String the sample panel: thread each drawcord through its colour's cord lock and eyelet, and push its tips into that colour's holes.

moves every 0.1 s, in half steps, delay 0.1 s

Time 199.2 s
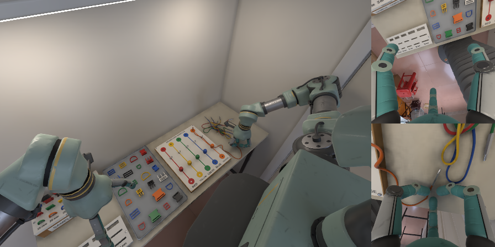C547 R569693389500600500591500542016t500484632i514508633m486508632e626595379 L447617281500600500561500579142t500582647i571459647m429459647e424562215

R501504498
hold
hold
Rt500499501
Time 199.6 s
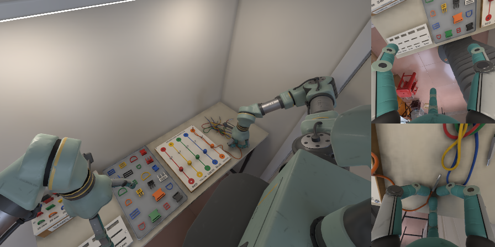C547 R568695389500600500591500542016t500485632i514508632m486508632e625596380 L447617281500600500561500579142t500582647i571459647m429459647e424562215

Rt500503500i497498500m503498500
Rt500504500i496498500m504498500
Rt500504500
Rt500504500i496498500m504498500
Rt500504501i496498501m504498501
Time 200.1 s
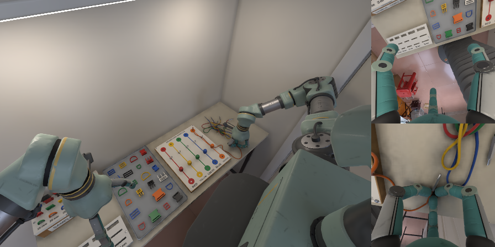C547 R568695389500600500591500542009t500488632i510506632m489506632e625596380 L447617281500600500561500579142t500582647i571459647m429459647e424562215

Rt500504501i496498501m504498501
Rt500504500i501500500m504498500
Rt500499500m504497500
Rm505497499
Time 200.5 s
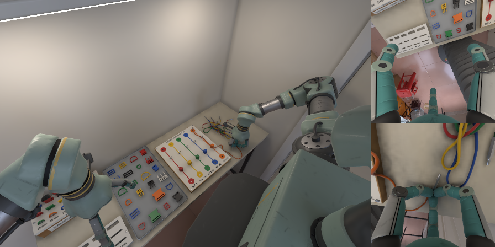C547 R568695389500600500591500542002t500491633i508506633m493505633e625596380 L447617281500600500561500579142t500582647i571459647m429459647e424562215

hold
Rm505497500
hold
Rt500502499i498499499m503499498
Rt500505497i495497497m505497496
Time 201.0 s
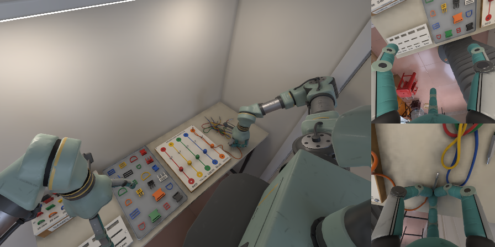C547 R568695389500600500591500541002t500489633i510506633m496502633e625596380 L447617281500600500561500579142t500582647i571459647m429459647e424562215

R498502499
Rm505497496
hold
R500498500
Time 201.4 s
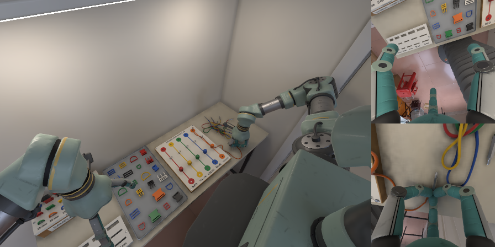C547 R568695389500600500591500541000t500490633i508505632m496503633e625596380 L447617281500600500561500579142t500582647i571459647m429459647e424562215

R500494500
R500490500
R499482497
R499466497
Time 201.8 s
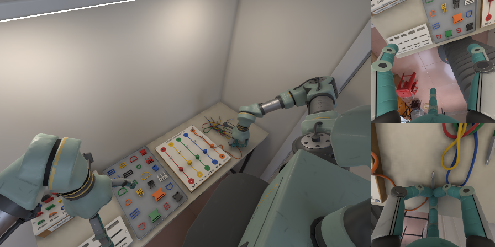C547 R568695389500600500591500542000t500490633i508504632m496503633e625595380 L447617281500600500561500579142t500582647i571459647m429459647e424562215

R500448496
R501434498
R500426496500498500500
R492420488499490502500
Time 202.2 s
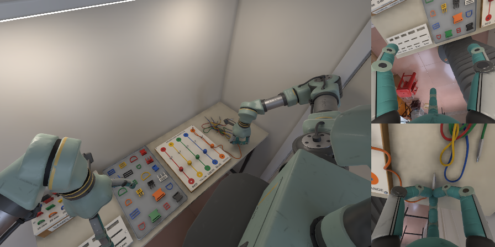C547 R568687389500600500591500542000t500491633i508504631m496503633e628593378 L447617281500600500561500579142t500582647i571459647m429459647e424562215

R478420475499478502500
R457442450500458504500
R435470429502438505500
R424490415501426507500
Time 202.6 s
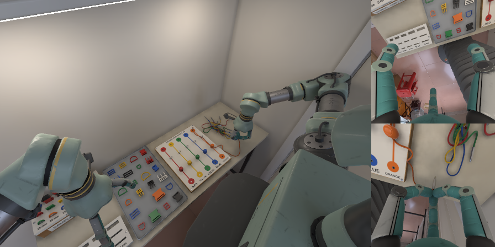C547 R564674385499600500585501552000t500491633i508504631m496503633e631590377 L447617281500600500561500579142t500582647i571459647m429459647e424562215

R424498415501424507500e434526539
R436506427501436507500
R451514443502452505500
R474526466501472503500
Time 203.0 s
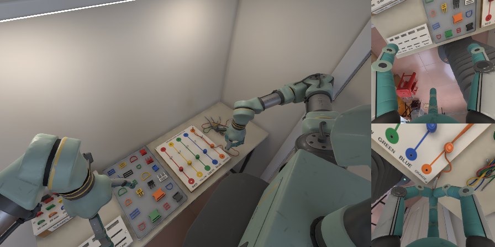C547 R551673371494600500553503585000t500491633i508504631m496503633e621594383 L447617281500600500561500579142t500582647i571459647m429459647e424562215

R488532482
R498522495
R502510496
hold
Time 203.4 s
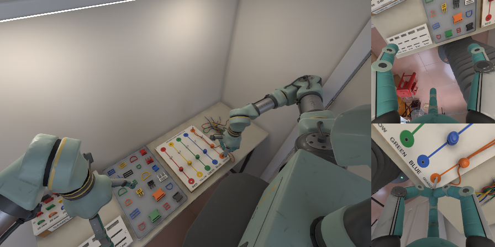C547 R547679367494600499542503591000t500491633i508504631m496503633e615597385 L447617281500600500561500579142t500582647i571459647m429459647e424562215

R501498498
hold
hold
hold
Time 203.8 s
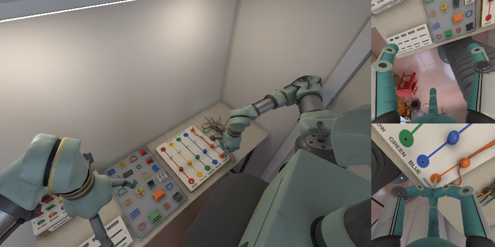C547 R547679367493600499542503590000t500491633i508504631m496503633e615597385 L447617281500600500561500579142t500582647i571459647m429459647e424562215

hold
hold
R505504498
R510510498
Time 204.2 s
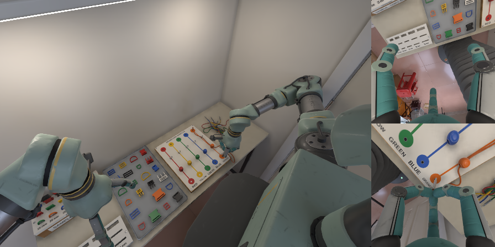C547 R547679367493600499542504590000t500491633i508504631m496503633e615597385 L447617281500600500561500579142t500582647i571459647m429459647e424562215

R512514497
R512512497
hold
hold
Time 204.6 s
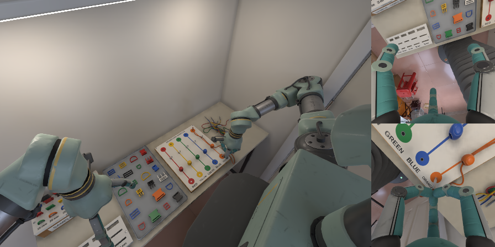C547 R549682367493600499542504590000t500491633i508504631m496503633e616598384 L447617281500600500561500579142t500582647i571459647m429459647e424562215

hold
hold
hold
hold
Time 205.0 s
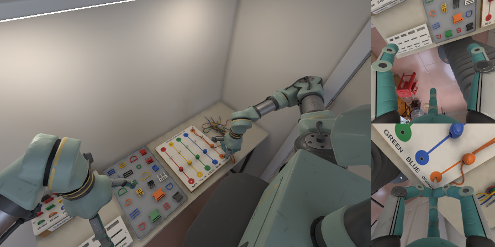C547 R549682367493600499542503590000t500491633i508504631m496503633e617598384 L447617281500600500561500579142t500582647i571459647m429459647e424562215

hold
hold
hold
R501498498
R501500498
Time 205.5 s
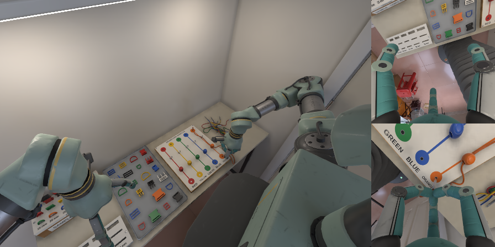C547 R549682367493600499542504590000t500491633i508504631m496503633e617598384 L447617281500600500561500579142t500582647i571459647m429459647e424562215

R501502498
R501504498
R501504498
R501504498
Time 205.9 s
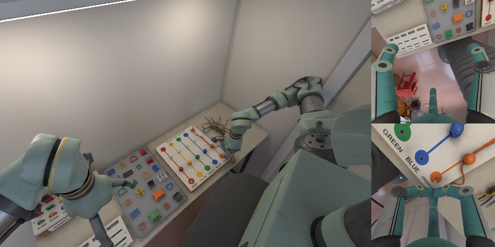C547 R549682367493600499542504590000t500491633i508504631m496503633e617598384 L447617281500600500561500579142t500582647i571459647m429459647e424562215

R498502499501500498500
R493498501502500496500
R488496501501500494500
R486496502501500494500
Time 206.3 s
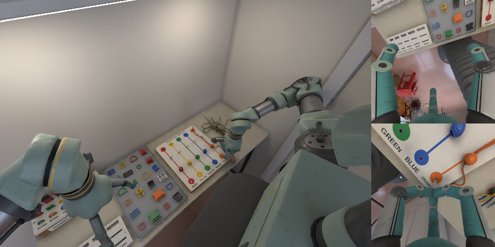C547 R549683367494600499542503590000t500491633i508504631m496503633e616598385 L447617281500600500561500579142t500582647i571459647m429459647e424562215

R486498502501500492500
R488498503
R491498500502500495500
hold
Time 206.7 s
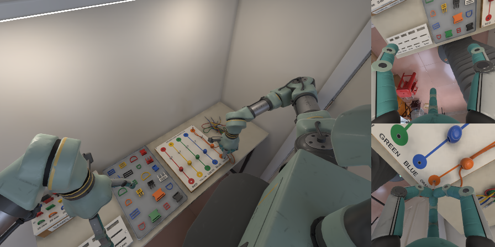C547 R547683368499600500543501590000t500491633i508504631m496503633e611600386 L447617281500600500561500579142t500582647i571459647m429459647e424562215

hold
R501498498500500500500
hold
hold
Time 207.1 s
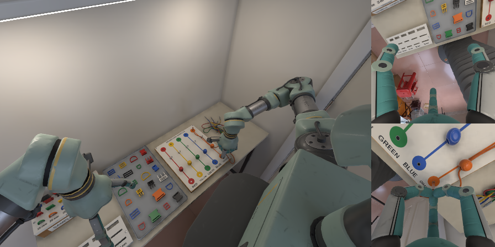C547 R546683368500600501543500590000t500491633i508504631m496503633e610600387 L447617281500600500561500579142t500582647i571459647m429459647e424562215

R501504498
R500506500
R500510500
R502510501
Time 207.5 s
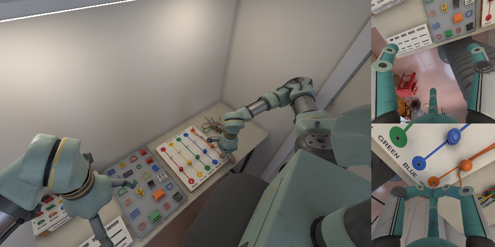C547 R546683368500600500543500590000t500491632i508504631m496503633e610600387 L447617281500600500561500579142t500582647i571459647m429459647e424562215

R503512499
R503514499
hold
hold
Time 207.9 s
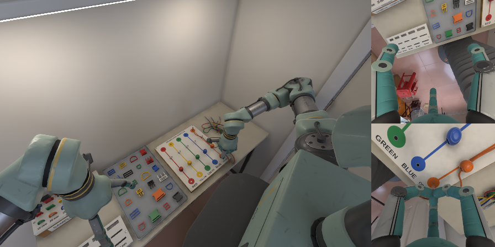C547 R546684368500600500543500590000t500491632i508504631m496503632e610601387 L447617281500600500561500579142t500582647i571459647m429459647e424562215

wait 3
R503506499
R501508498
hold
R501510498
R503508499
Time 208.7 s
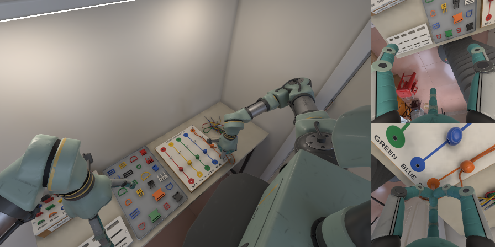C547 R546685368499600500543500590000t500491632i508504631m496504632e609601387 L447617281500600500561500579142t500582647i571459647m429459647e424562215

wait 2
R503506499t500503499i498499499m504497498
R503504499t500499500i501501500m498500499
R503500499t500494501i505503502m492503501
R503496499t500493501i506504502m490505501
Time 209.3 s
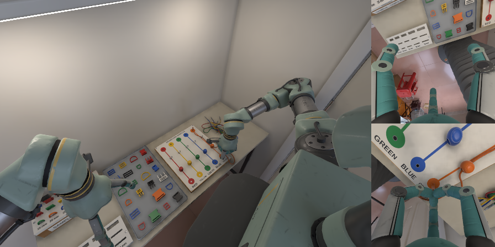C547 R546685368500600500543500590000t500491631i508504631m496504632e609601387 L447617281500600500561500579142t500582647i571459647m429459647e424562215

R501488498t500492502i507504502m490505501
R500478500m495503501
R498452510500498500500t500499500i502501500m498501500
R496434529500494500500
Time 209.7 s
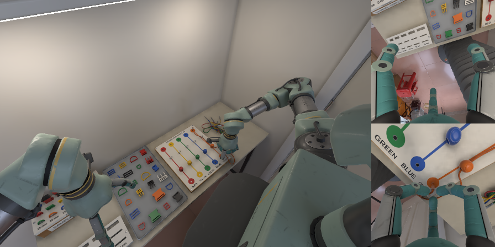C547 R546684368500600500543500590018t500483633i514508633m486508633e610600387 L447617281500600500561500579142t500582647i571459647m429459647e424562215

R490444566500488500500
R485468601500484500500
R480490623500482500500
R479496631500480500500
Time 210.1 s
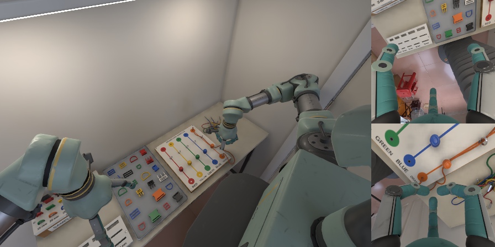C547 R545675379500600500537500593018t500483632i515508632m486508632e612596386 L447617281500600500561500579142t500582647i571459647m429459647e424562215

R479498631500478500500
R479496631502478501500e453496516
R479496629502478501500
R479496629502480501500
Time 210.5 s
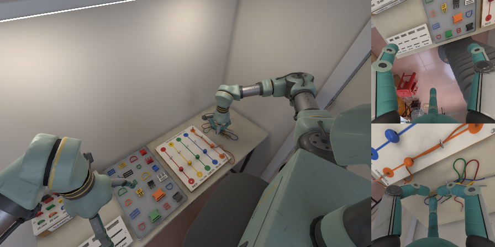C547 R541675403500600499525501597018t500484632i515508632m486508632e607596388 L447617281500600500561500579142t500582647i571459647m429459647e424562215

R480500627503480499500
R479510624503480499500
R482536613503482499500
R485562596502484501500
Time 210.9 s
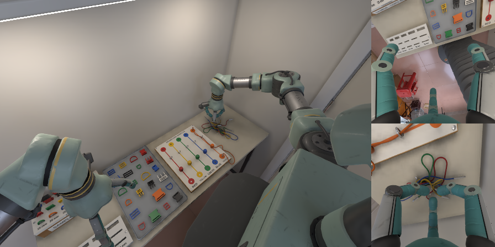C547 R537675427500600499512501599018t500484632i515508632m486508632e595596391 L447617281500600500561500579142t500582647i571459647m429459647e424562215

R489570568502488501500
R494560543502492501500
R498536519
hold
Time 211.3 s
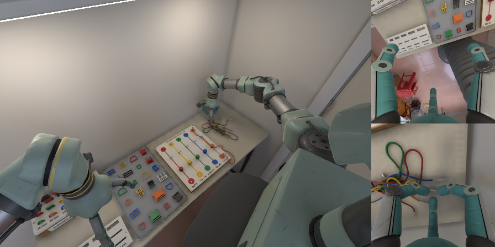C547 R534687441500600499504501600018t500484632i515508632m486508632e579604392 L447617281500600500561500579142t500582647i571459647m429459647e424562215

hold
hold
hold
hold
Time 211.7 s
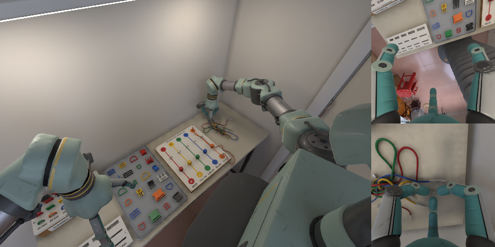C547 R534689442499600500504500600018t500484632i515508632m486508632e578605392 L447617281500600500561500579142t500582647i571459647m429459647e424562215

hold
R489506491501494498500
R478516486501490498500
R473522481500488500500
R479520484502490501500
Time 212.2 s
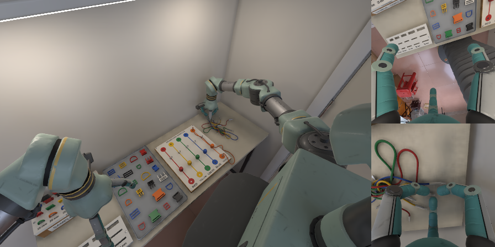C547 R532690442500600500501500600018t500484632i515508632m486508632e576606391 L447617281500600500561500579142t500582647i571459647m429459647e424562215

R488518488
R494514493
R500508496
R500502496
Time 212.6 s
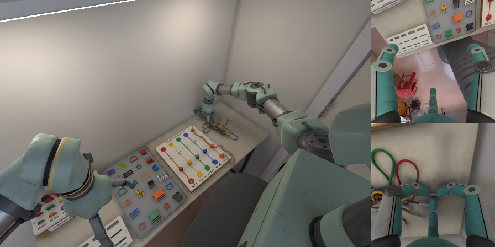C547 R529695440500600500496500600018t500484632i515508632m486508632e574609391 L447617281500600500561500579142t500582647i571459647m429459647e424562215

hold
hold
Rt500504501i497498501m503498501
Rt500505501i496498501m504498501
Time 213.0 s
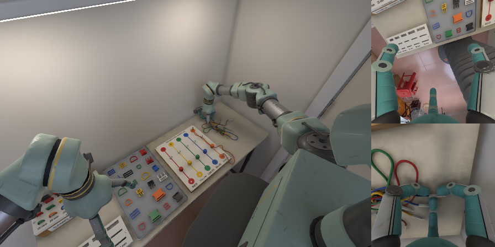C547 R529695440500600501496499600017t500484632i515508632m486508632e573609391 L447617281500600500561500579142t500582647i571459647m429459647e424562215

Ri496498500m504498500
Rt500505500i495497500m504497500
Rt500504500i496497500m504497500
Rt500499500i496498500m500499500
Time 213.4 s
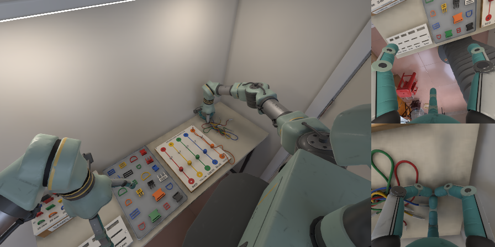C547 R529695440500600501496499600007t500490633i510506633m489506633e573609391 L447617281500600500561500579142t500582647i571459647m429459647e424562215

Ri495498500
Ri495498499m499500499
Rt500504499i497499498m504498498
Rt500506498i496499497m507497497
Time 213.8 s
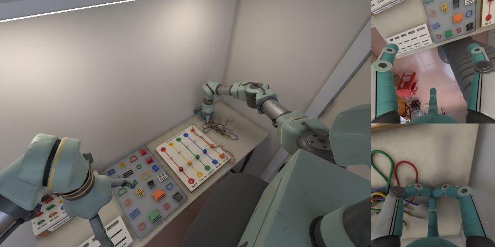C547 R529695440500600501496499600005t500488633i507503633m488506633e573609391 L447617281500600500561500579142t500582647i571459647m429459647e424562215

Rt500505498i497499497
Rm506497497
hold
R502496496
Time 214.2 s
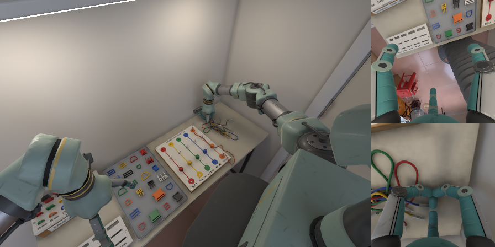C547 R529695440500600501496499600003t500491632i507503632m489506633e573609391 L447617281500600500561500579142t500582647i571459647m429459647e424562215

R502494496
R502490496
R502480496
R506458492
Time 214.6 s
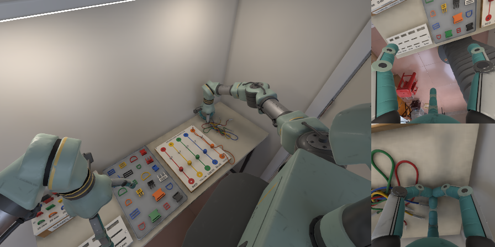C547 R529694440500600500496500600003t500491632i507503632m490506633e574609391 L447617281500600500561500579142t500582647i571459647m429459647e424562215

R510434487
R514412482499504502500
R516402479501510503500
R520392474503524508500
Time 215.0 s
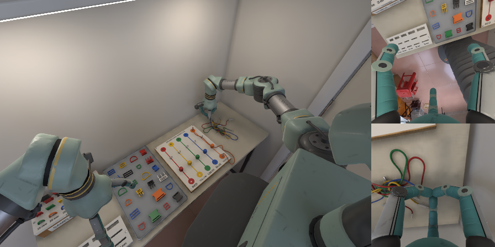C547 R531683438499600500498499600003t500491632i507503632m490506633e580602392 L447617281500600500561500579142t500582647i571459647m429459647e424562215

R522384470503538512500
R525378469503548517500
R524378471503550519500
R524378471503550519500
